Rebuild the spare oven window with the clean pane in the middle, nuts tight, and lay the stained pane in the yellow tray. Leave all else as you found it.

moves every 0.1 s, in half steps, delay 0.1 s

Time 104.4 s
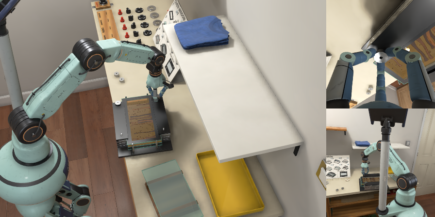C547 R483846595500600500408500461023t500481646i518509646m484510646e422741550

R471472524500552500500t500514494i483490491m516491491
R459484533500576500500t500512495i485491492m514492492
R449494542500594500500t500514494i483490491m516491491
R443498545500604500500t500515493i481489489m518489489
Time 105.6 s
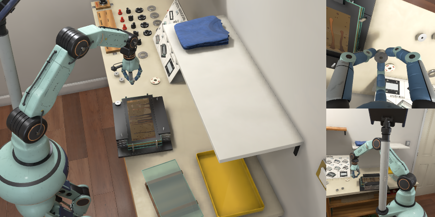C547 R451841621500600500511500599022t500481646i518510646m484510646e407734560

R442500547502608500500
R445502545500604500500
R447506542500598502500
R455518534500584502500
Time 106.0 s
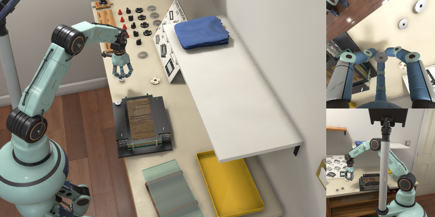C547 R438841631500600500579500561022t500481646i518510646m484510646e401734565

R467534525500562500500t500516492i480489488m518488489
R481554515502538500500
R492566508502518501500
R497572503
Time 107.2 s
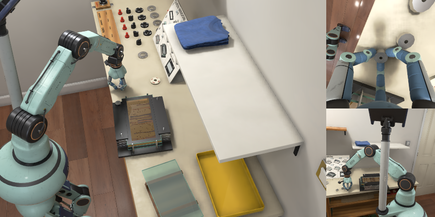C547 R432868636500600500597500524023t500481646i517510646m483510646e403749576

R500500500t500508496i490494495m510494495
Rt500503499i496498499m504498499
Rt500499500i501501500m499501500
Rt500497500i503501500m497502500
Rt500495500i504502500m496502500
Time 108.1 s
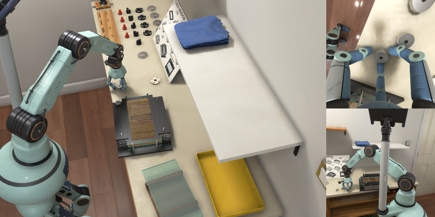C547 R432868636500600500597500524038t500473647i523513646m477513647e403749576

hold
R500472500t500496500i503502500m497502500
R500444500
R500426498
R500420498500502498500
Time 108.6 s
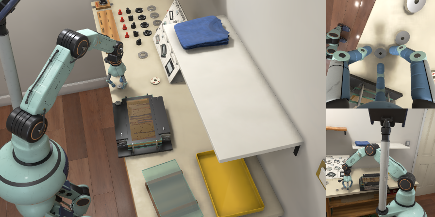C547 R432862636500600500597500524044t500470647i525515646m474515647e402745575

R501420496500508500500
R501428487498516500500
R503444470498538500500
R503462456500560500500
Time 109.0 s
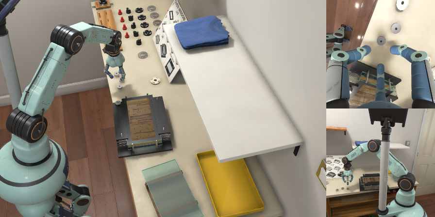C547 R432845635500600500598500518046t500469647i526515646m473516647e399736569

R503480439500578502500
R506492426500594502500
R507500420498602500500
R507500420498606500500
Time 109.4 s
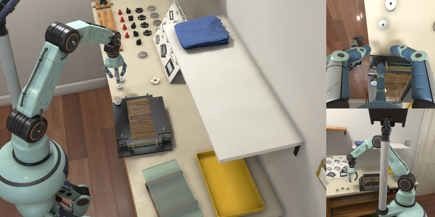C547 R433840622500600501593500463046t500469647i526515646m473516647e398727560

R505500420500606500500
R505500420500604500500
R505500420498602500500
R506500426499598502500
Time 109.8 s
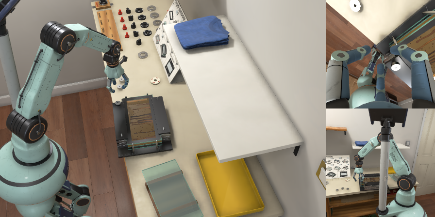C547 R434840605500600501538500407046t500469647i526515646m473516647e397720550

R504500435498586500500
R503500446498570500500
R503500464500548500500
R503500479500530500500
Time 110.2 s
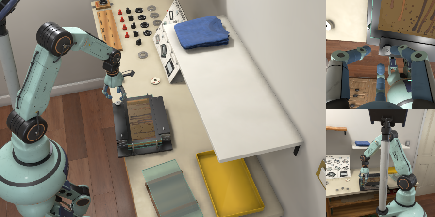C547 R435840590500600500474500403046t500469647i526515646m473516647e396716542

hold
R500500498
hold
hold
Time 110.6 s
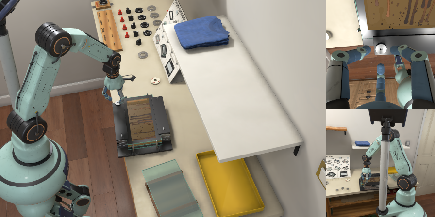C547 R435840587500600500461500408046t500469647i526515646m473516647e396715540

R502514500
R502530500500502500500
R502534500
R502532500
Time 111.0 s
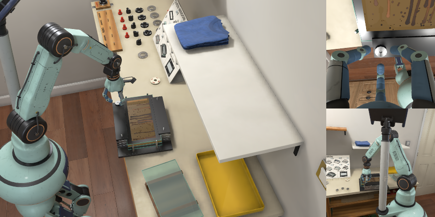C547 R435844587500600500461500408046t500469647i526515646m473516647e398716542

R500526498
R500516500
R500508500
hold
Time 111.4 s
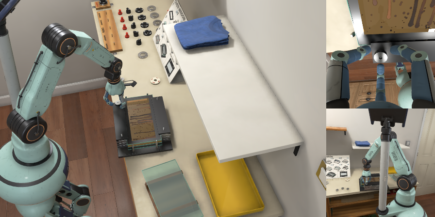C547 R435849587500600500461500408046t500469647i526515646m473516647e400719544

hold
R500500500500498500500t500505500i496498500m504497500
hold
R500500500500498500500t500505500i496498500m504497500
R500500500500498500500t500505500i496498500m505498500
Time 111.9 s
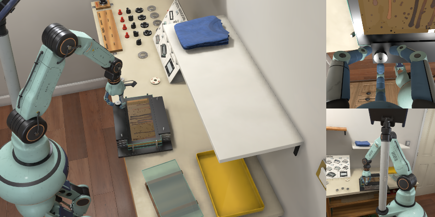C547 R435849587500600500461500408040t500472647i524514646m476514647e400719544

R498500500500498500500t500505500i497498500m505498500
R500500500500496500500t500505500i496498500m505498500
R500500500t500505500i496498500m505497500
R500500500500496500500t500505500i496498500m502499500
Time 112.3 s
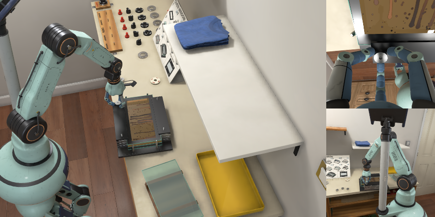C547 R435849587500600500463500407030t500478647i521512646m480512647e400719544

R500500500500488500500t500500499i496497500m500500499
R500500500500476500500t500505497i495496497m507496496
R500500500500466500500t500514494i485491492m518489491
R500500500500456500500t500517493i482489490m521488489
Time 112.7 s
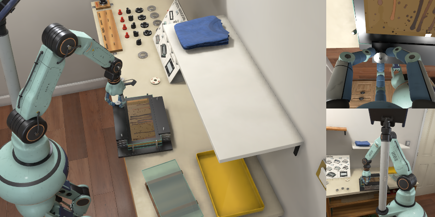C547 R435849587500600500470500405027t500479647i518511647m481511647e400719544

R500500500500444498500i484489490
R500500500500434498500m520490489
R500500500500416500500
R500498500500402500500
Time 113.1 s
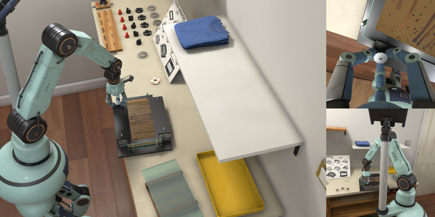C547 R435849587501600500513500401023t500481646i516511646m482509646e400719544

R500498500500396500500t500517491i482487488m523489487
R500498500500394500500t500519490i480485486m525488485
R500498500500392500500t500521489i478484484m527486483
R502498500500394498500
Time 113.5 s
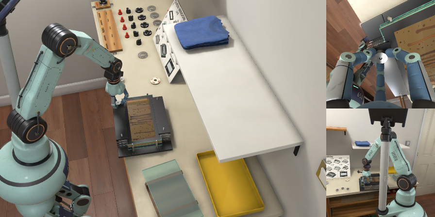C547 R435849587500600500579500438022t500481646i516511646m483509646e400719544

R502498500500394498500
R502498500500394500500m527487484
R502498500500394500500
R502498500500396500500
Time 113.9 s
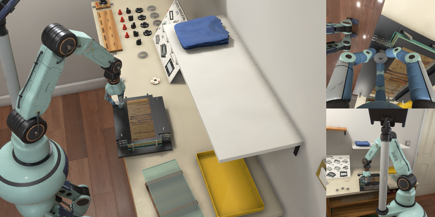C547 R435849587500600500599500514022t500481646i516510646m483509646e400719544

R500498500500394500500
R500498502500394498500
R500498502500394498500
R500498502500394500500
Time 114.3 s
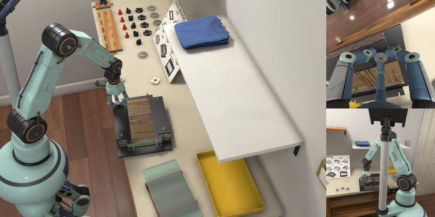C547 R435849587500600500559500581022t500481646i516510646m484510646e400719544

R502498501500394500500
R500498500500394500500
R500498500500394500500
R500500502500392500500
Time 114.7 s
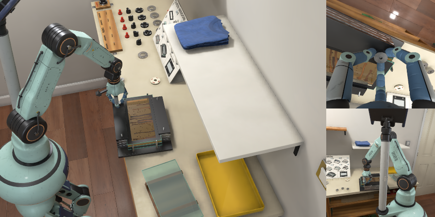C547 R435849587500600500493500600022t500481646i517510646m484510646e400719544

R500500502500394500500
R500498500500394500500
R500498500500394500500
R500500500500394500500
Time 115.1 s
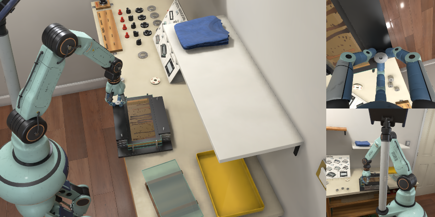C547 R435849587500600500418500557022t500482646i517510646m484510646e400719544

R500500500500394498500
R500498500500392498500
R500500500500394500500
R500500500500402500500
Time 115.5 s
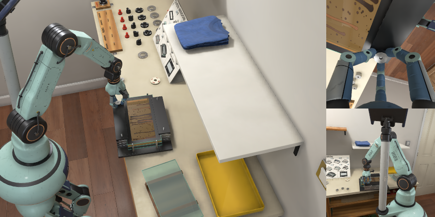C547 R435848587500600500402500479022t500482646i517510646m484510646e400719544

R500498500500438500500
hold
R500500500500496500500t500518490i479486486m522487486
Rt500515493i484488490m518490490
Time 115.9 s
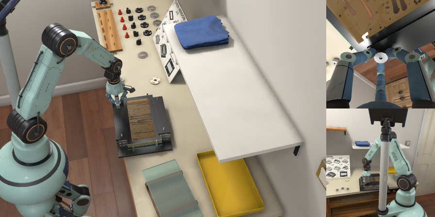C547 R435848587500600500422500437022t500482646i517510646m484510646e400719544

hold
Rt500511495i487491493m514492493
R500500500500502500500t500504498i495497498m505497498
R500500500500510500500t500499500i501500500m499500500
R500500500500548500500t500497500i502501500m498501500
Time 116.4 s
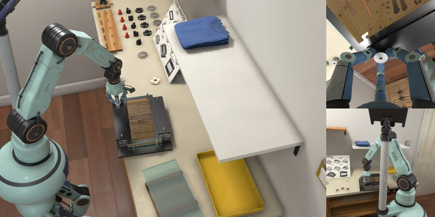C547 R435848587500600500422500437023t500481646i517510646m483510647e400719544

R500500500500588500500t500496500i504502500m496502500
R500500500500604500500t500494500i505503500m495502500
R500500500500608500500i504503500
R500500500500610500500t500498500i502501500
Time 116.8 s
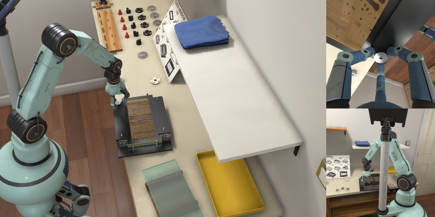C547 R435848587500600500401500487032t500476647i521512646m479512647e400719544

R500500500500610502500
R500500500500608502500
R500500500500608500500
R500500500500610500500
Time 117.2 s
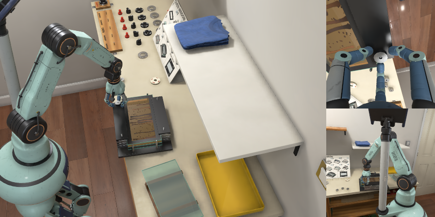C547 R435848587500600500423500564037t500474647i523513646m477513647e400719544

R500500500500610500500
R502500500500610502500
R500500500500610502500
R500500500500610500500
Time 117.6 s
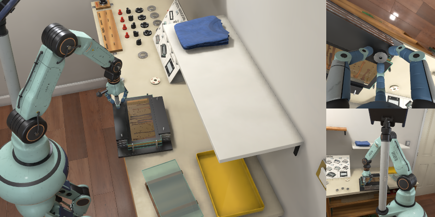C547 R435848587500600500495500600037t500474647i523513646m477513647e400719544

R500500500500608500500
R500500500500610500500
R500500500500608500500
R500500500500608500500
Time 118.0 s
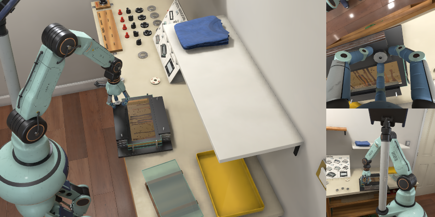C547 R435848587500600500570500571037t500474647i523513646m477513647e400719544

R500500500500608500500
R500500500502610500500
R500500500502610500500
R500500500500610500500
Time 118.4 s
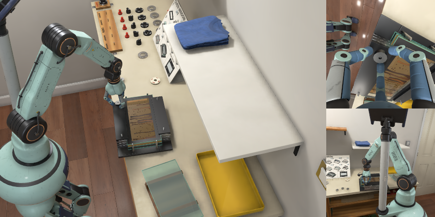C547 R435848587500600500600500497037t500474647i523513646m477513647e400719544

R500500500500608500500
R500500500500610500500
R500500500500610500500
R500500500500610500500
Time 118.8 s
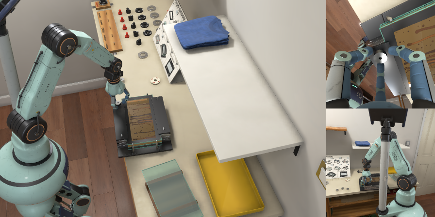C547 R435848587500600500565499424037t500474647i523513646m477513647e400719544

R500500500502610500500
R500500500502608500500
R500500500500600500500
R500500500500562500500
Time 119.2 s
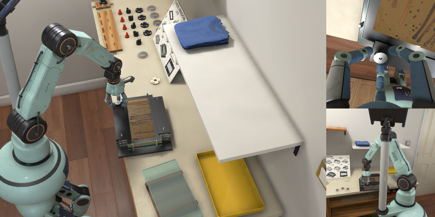C547 R435848587500600500488500401037t500474647i523513646m477513647e400719544

R500500500500522500500
hold
hold
R500500500500498500500t500505500i496498500m505497500
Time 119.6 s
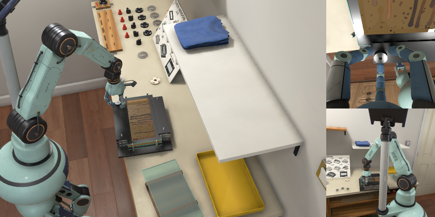C547 R435848587500600500461500408037t500474647i523513646m477513647e400719544

hold
R500500500500498500500t500505500m505497500
R500500500500490500500t500505500i496498500m505497499
R500500500500452500500t500505500i496498500m501500499
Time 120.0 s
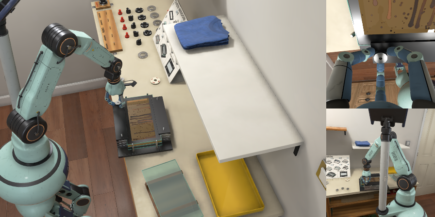C547 R435848587500600500462500408029t500479647i520511646m481511647e400719544

R500500500500412500500t500500499
R500500500500396500500t500502499i500499500m503499499
R500500498500392500500t500508497i493495497m511494496
R500498500500390500500t500514494i486491492m518490491
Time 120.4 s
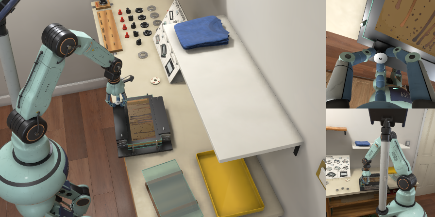C547 R435848587500600500515500401026t500479647i518511647m480510647e400719544

R500498500500392500500t500518491i481488488m522488488
R500498500500392500500
R500498500500390500500t500517492i482489489
R502498500500392498500
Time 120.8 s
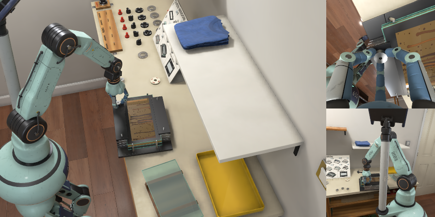C547 R435848587500600500583500445022t500481646i516510646m483509646e400719544

R502498500500390498500m520488488
R502498500500390500500
R502498500500390500500
R502498500500390500500
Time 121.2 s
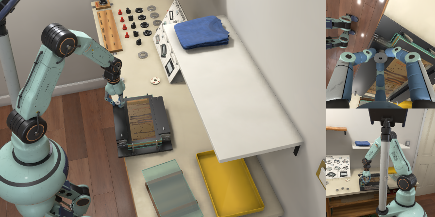C547 R435848587500600500597500523022t500481646i517509646m483509646e400719544

R502498500500390500500
R502498500500390500500
R502498500500392498500
R500498500500392498500
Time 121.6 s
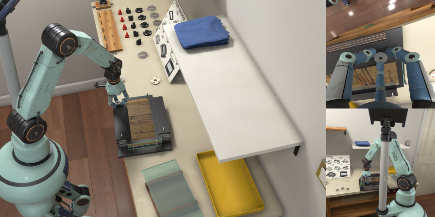C547 R435848587500600500548500588022t500481646i517509646m483509646e400719544

R500498502500390500500
R502500501500390500500
R502498500500392500500
R500498500500390500500
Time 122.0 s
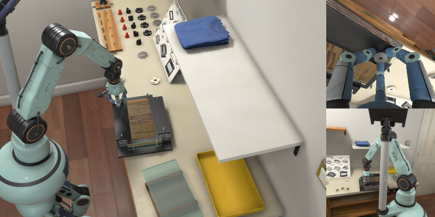C547 R435848587500600500469500595022t500481646i517510646m483509646e400719544

R500500502500392500500
R500498502500390498500m519487489
R500498500500390498500
R500500500500392500500
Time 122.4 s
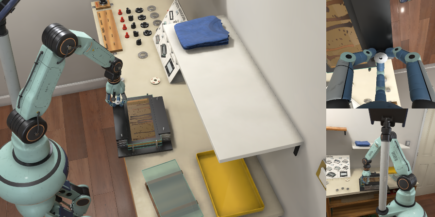C547 R435848587500600500409500541022t500481646i517510646m483509646e400719544

R500500500500392500500
R500500500500390500500
R500500500500398500500
R500500500500436500500
